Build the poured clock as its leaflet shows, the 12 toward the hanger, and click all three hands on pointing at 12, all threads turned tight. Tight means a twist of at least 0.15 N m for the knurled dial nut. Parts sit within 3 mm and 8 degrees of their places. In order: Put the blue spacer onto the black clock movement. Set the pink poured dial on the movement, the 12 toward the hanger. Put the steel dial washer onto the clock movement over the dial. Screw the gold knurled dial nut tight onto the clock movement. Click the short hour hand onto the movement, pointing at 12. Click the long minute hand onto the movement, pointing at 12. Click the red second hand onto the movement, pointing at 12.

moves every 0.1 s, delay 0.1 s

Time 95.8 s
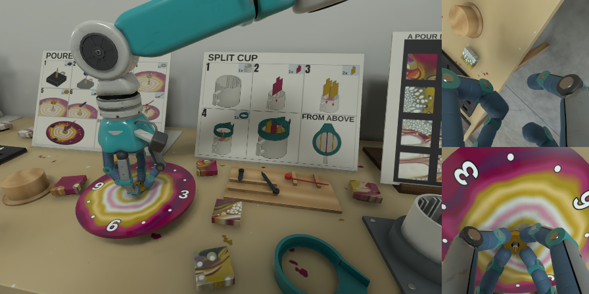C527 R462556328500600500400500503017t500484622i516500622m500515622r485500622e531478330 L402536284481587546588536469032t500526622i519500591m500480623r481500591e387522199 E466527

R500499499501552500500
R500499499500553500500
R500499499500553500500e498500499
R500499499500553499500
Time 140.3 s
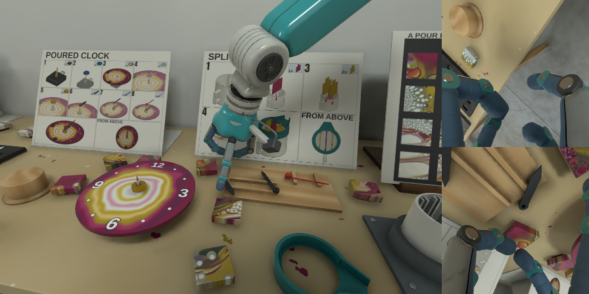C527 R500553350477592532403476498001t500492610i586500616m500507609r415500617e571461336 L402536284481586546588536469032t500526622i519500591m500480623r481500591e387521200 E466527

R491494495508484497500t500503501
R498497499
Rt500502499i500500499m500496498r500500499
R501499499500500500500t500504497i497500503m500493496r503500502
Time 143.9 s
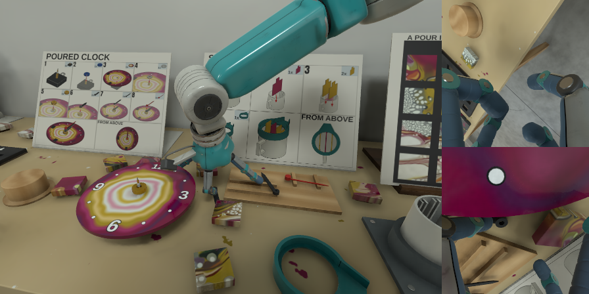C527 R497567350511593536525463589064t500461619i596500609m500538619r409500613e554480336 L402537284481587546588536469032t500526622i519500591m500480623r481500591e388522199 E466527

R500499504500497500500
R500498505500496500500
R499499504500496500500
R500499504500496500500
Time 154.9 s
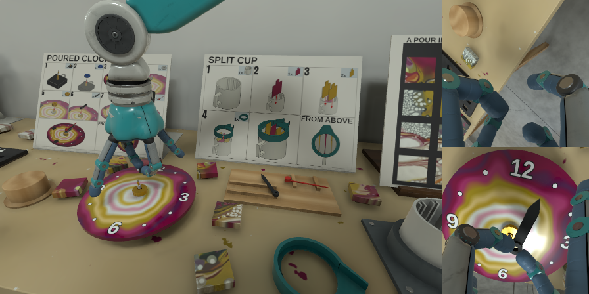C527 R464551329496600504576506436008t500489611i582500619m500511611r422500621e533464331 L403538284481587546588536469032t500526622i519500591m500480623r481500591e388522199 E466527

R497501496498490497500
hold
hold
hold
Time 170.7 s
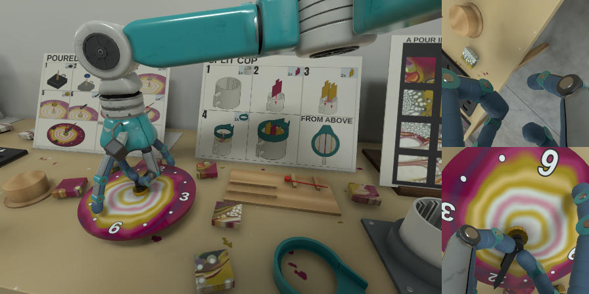C527 R463556328500600500416500554007t500490611i578500621m500511611r421500620e535492329 L402538284481586546588536469032t500526622i519500591m500480623r481500591e388522199 E466527

R501504500i497500501
R501505500
R501506500
R501507500
R501508500
R501509500
R501510500
R501511500
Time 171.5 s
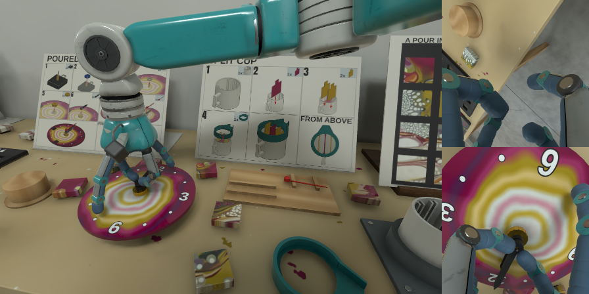C527 R462556329499600500416499554007t500490611i577500621m500511611r422500621e535492329 L402538284480586546588536469032t500526622i519500591m500480623r481500591e388522199 E466527

R501512500
R501513500
R501514500
R501515500
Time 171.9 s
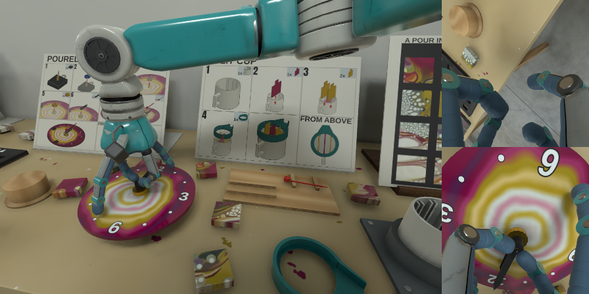C527 R462556329499600500416499554008t500490610i577500621m500511610r422500621e535493329 L402538284480586546588536469032t500526622i519500591m500480623r481500591e388522199 E466527

R499500501500500500500
R500499501i499500501m500479485
hold
R501502500
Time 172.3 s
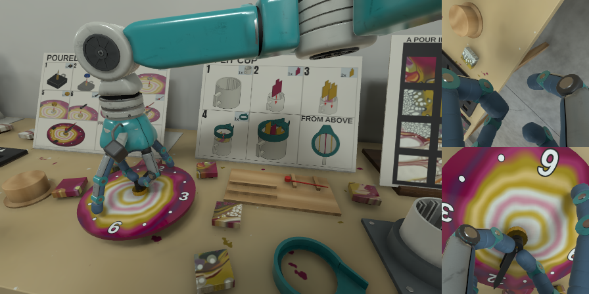C527 R462556328499600500416500554007t500490611i576500621m500511611r422500621e535492329 L402538284481587546588536469032t500526622i519500591m500480623r481500591e388522199 E466527

Rt500515488m500479482
hold
R500499500
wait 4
R500499500
hold
hold
hold
Rt500510492m500485488
Rt500502499m500496498
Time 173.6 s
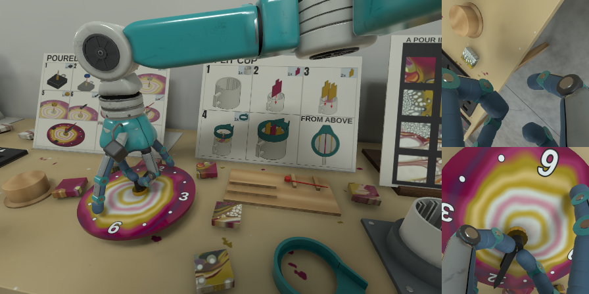C527 R462556328499600500416499554007t500490612i576500622m500511612r422500621e535492329 L402538284481586546588536469032t500526622i519500591m500480623r481500591e388522199 E466527

Rt500499500m500501500
Rt500497500m500503500
Rt500496500m500504500
R501499499t500494500i503500499m500506500r498500499
Rt500495500i511500494m500505500r490500494
Ri514500492r490500494
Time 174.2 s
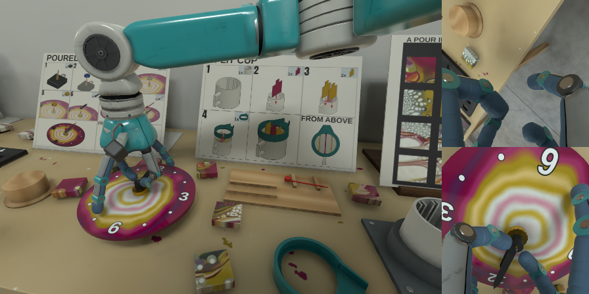C527 R462556328499600500416499554016t500485612i577500621m500515612r421500621e535492329 L402538284481587546588536469032t500526622i519500591m500480623r481500591e388522199 E466527

Ri514500491r490500494
Ri510500493r492500494
R502495500501499501500i506500495r494500495
R509484501504496503500i504500496
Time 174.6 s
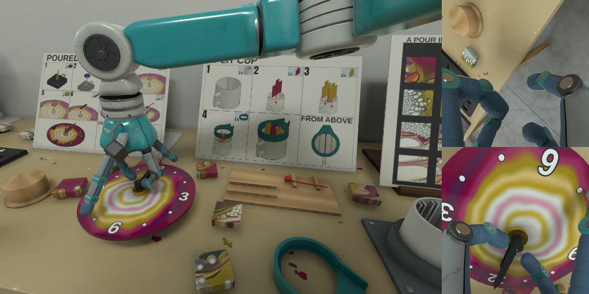C527 R462556328499600500416499553021t500483612i592500612m500517612r410500614e535492329 L402538284481587546588536469032t500526622i519500591m500480623r481500591e388522199 E466527

R517476504508492506500i503500497r496500497
R526481506512487510500
R532490507516484512500i502500498
R535496508518483511500r497500497
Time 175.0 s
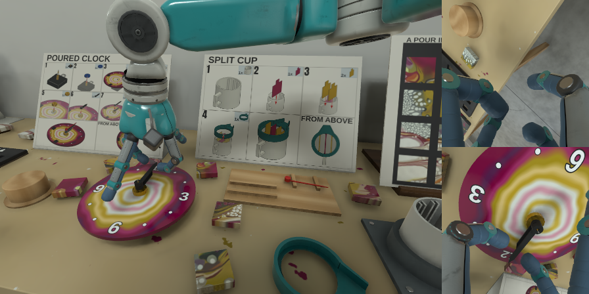C527 R471548331486598514410482539021t500483612i593500612m500517612r408500612e547488333 L402538284481587546588536469032t500526622i519500591m500480623r481500591e388522199 E466527

R539498509519481509500r497500497
R547500512521477504500i502500498r497500497
R554502514520474497500i502500498
R557503515517473489500i502500498e550476494
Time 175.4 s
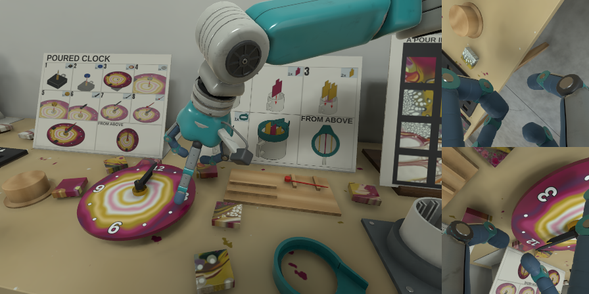C527 R489548337469589535406467500021t500483612i591500613m500517612r407500612e572486335 L402538284481587546588536469032t500526622i519500591m500480623r481500591e388522199 E466527

R557505516512474483500
R556507517505474480500
R553508516498474479500i504500497
R546508515491477481500
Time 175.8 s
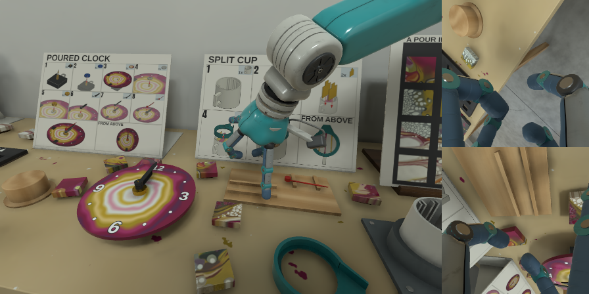C527 R514551344477590536409493459021t500483612i590500614m500517612r407500611e591475331 L402538284481587546588536469032t500526622i519500591m500480623r481500591e388522199 E466527

R539508513486479483500
R534508512483481485500i503500497
R530508510483483487500i503500497
R523510507487486491500i503500497
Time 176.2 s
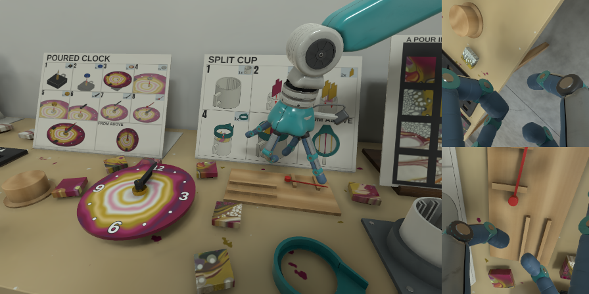C527 R532556350493599511425503433021t500483612i593500611m500517612r407500611e597467328 L402538284481586546588536469032t500526622i519500591m500480623r481500591e388522199 E466527

R515511504491490495500
hold
R502501500499499499500
hold
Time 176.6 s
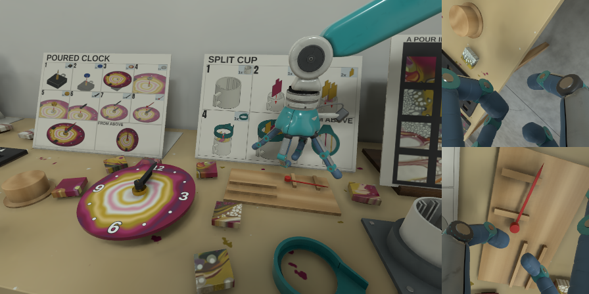C527 R537560351500600500434500425021t500483612i593500611m500517612r407500611e596469329 L402538284481587546588536469032t500526622i519500591m500480623r481500591e388522199 E466527

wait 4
R501499500
hold
hold
R500511500
R499522500
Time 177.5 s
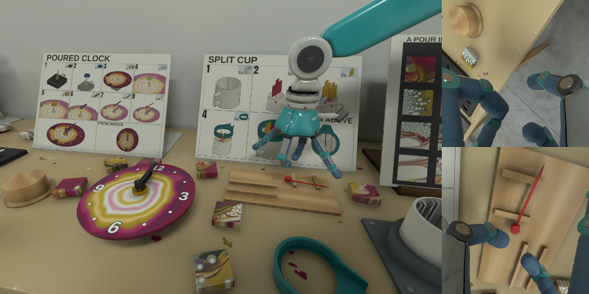C527 R537560352500600500434500425021t500483612i593500611m500517612r407500611e596469329 L402538284481586546588536469032t500526622i519500591m500480623r481500591e388522199 E466527

R499521500
R500516500
R500510499
R500506499e495501502
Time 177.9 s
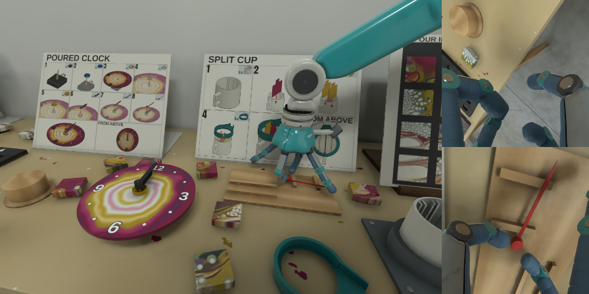C527 R537569352500600500434500425021t500483612i593500611m500517612r407500611e593474330 L402538284481587546588536469032t500526622i519500591m500480623r481500591e388522199 E466527

Re498498501
hold
hold
hold
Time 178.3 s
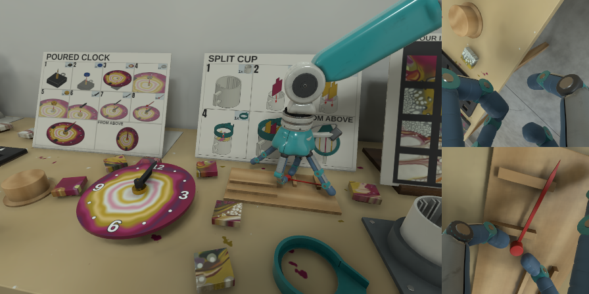C527 R537570352500600500434500425021t500483612i593500611m500517612r407500611e592474331 L402537284481587546588536469032t500526622i519500591m500480623r481500591e388522199 E466527

Rt500505499m500495499
Rm500494499
Rt500505500
R501499499t500504500m500495500
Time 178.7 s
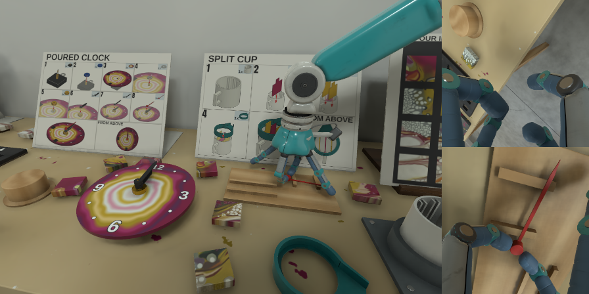C527 R537570352500600500434500425013t500487611i593500611m500513611r407500611e592474331 L402537284481586546588536469032t500526622i519500591m500480623r481500591e388522199 E466527

Rt500504500m500495500
Rt500505500m500495500
Rt500501499m500498498
Rt500502497i502500498m500495495r498500498
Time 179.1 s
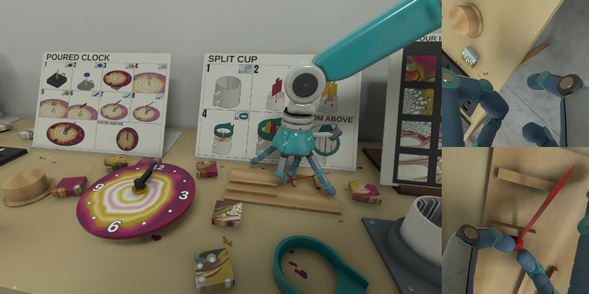C527 R537570352500600500434500425008t500490612i593500611m500511613r407500611e592474331 L402537284481587546588536469032t500526622i519500591m500480623r481500591e388522199 E466527

Rt500503496i498500501m500493494r502500501
R500495500i496500503r504500503
R499490500t500505497i496500503r504500503
R496484498503497501500i498500502r502500502
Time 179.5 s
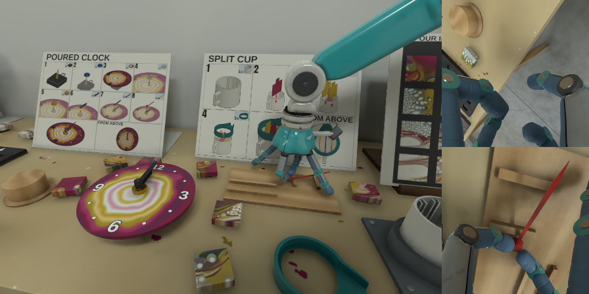C527 R537569352500600500434500425008t500489611i588500615m500511611r412500615e593474331 L402537284481587546588536469032t500526622i519500591m500480623r481500591e388522199 E466527

R492481496506494503500
R482484493512488505500
R473489490517481507500i499500500r501500500
R467492487520477506500
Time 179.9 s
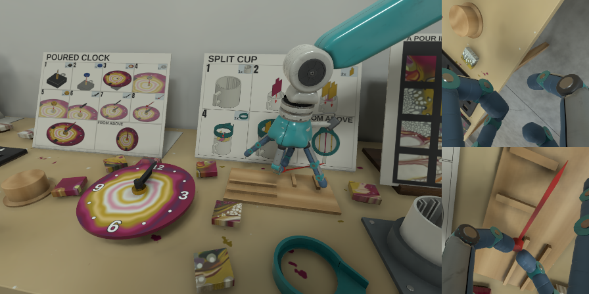C527 R531562350494599513445507417008t500489612i587500616m500511611r413500616e594470330 L402537284481586546588536469032t500526622i519500591m500480623r481500591e388522199 E466527

R463492486522476505500i498500501r502500501
R456490484521472503500i495500503r505500503
R448488483520468500500
R444487482515466497500
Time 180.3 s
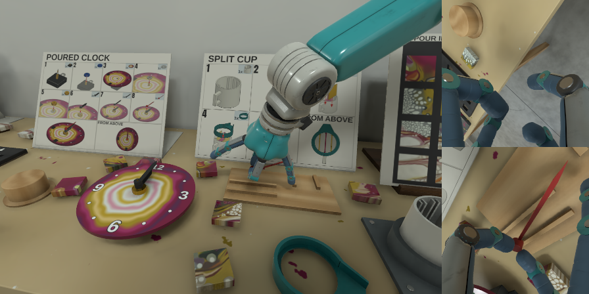C527 R512558344477590537481533408008t500489612i583500618m500511611r417500618e589473332 L402537284480586546588536469032t500526622i519500591m500480623r481500591e388522199 E466527

R443487482510465494500
R443487483505465489500e445485508
R445488483500466484500
R450488486495470481500
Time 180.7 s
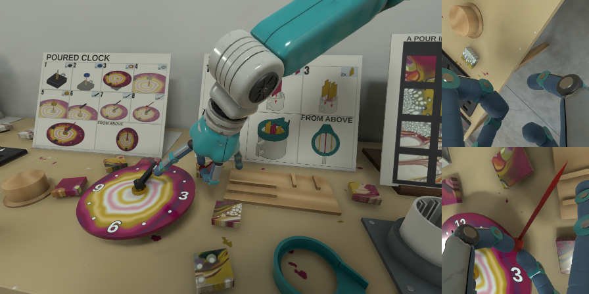C527 R486554336469589534534543417008t500489612i581500620m500511611r419500620e568473336 L402537284480586546588536469032t500526622i519500591m500480623r481500591e388522199 E466527

R458489488491474480500
R464490489488477481500
R468492490487479482500
R474497491488483486500
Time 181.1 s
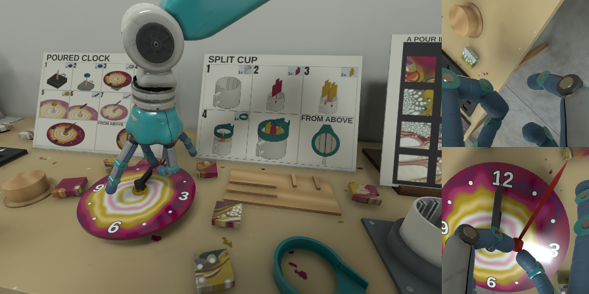C527 R469550331489599512573517434008t500489612i580500620m500511611r420500620e542465334 L402538284480587546588536469032t500526622i519500591m500480623r481500591e388522199 E466527

R481503493491487491500
R491503496495493495500
hold
hold
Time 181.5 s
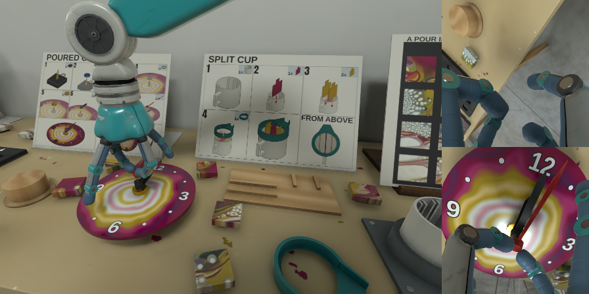C527 R462551328500600500583500445008t500489612i580500620m500511611r420500620e529470329 L403538284481587546588536469032t500526622i519500591m500480623r481500591e388522199 E466527

hold
R501499500497500503500
R501499499493500506500
R501499499491500506500
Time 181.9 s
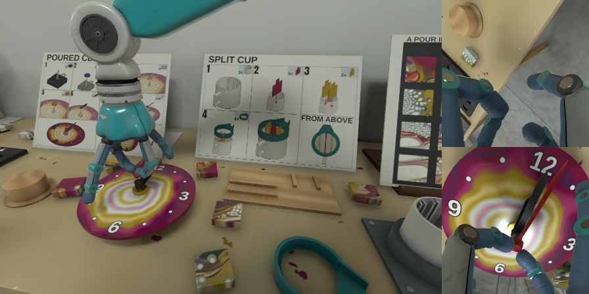C527 R462551328497600497583500445008t500489612i580500620m500511611r420500620e531470330 L403538284481587546588536469032t500526622i519500591m500480623r481500591e388522199 E466527

R501498499491500506500
R501498499491500507500
R501499499492500506500
R501499500496500504500
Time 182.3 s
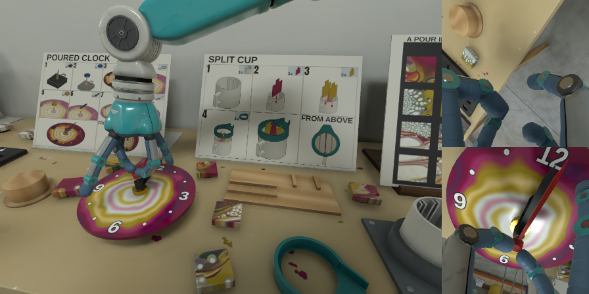C527 R462551328488598483584501445008t500489612i580500620m500511611r420500620e537474332 L402538284481587546588536469032t500526622i519500591m500480623r481500591e388522199 E466527

hold
R500498499500500500500
hold
hold
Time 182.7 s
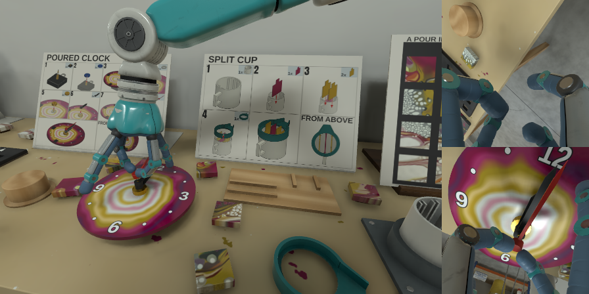C527 R462551328486597480583501445008t500489612i580500620m500511611r420500620e539476333 L402538284481587546588536469032t500526622i519500591m500480623r481500591e388522199 E466527

R500500500
R500501499
R501502499
R501502499
R501501499
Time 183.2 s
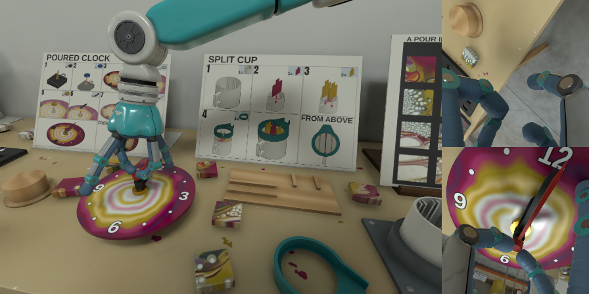C527 R462552328486597481583501445008t500489612i580500620m500511611r420500620e538476333 L402538284481587546588536469032t500526622i519500591m500480623r481500591e388522199 E466527

R501501499
R501501499
R500501499
Rt500505496i499500500m500494497r501500500
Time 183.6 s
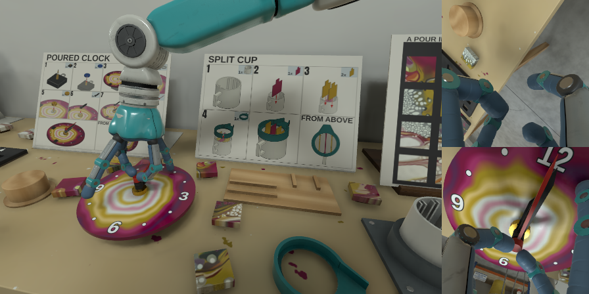C527 R462553328486597481583501445008t500489611i580500620m500511611r420500620e538477333 L402538284481587546588536469032t500526622i519500591m500480623r481500591e388522199 E466527

R501499499
Ri498500501r502500501
hold
hold
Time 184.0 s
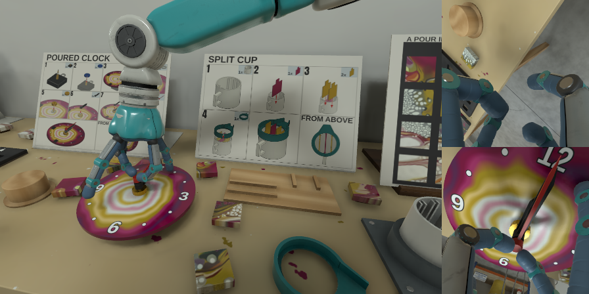C527 R462553328486597481583501445008t500489611i579500620m500511612r421500620e538477333 L402538284481587546588536469032t500526622i519500591m500480623r481500591e388522199 E466527

hold
R500499500
Rt500505496m500492495
R500499499500502500500t500509493i502500499m500486490r498500499
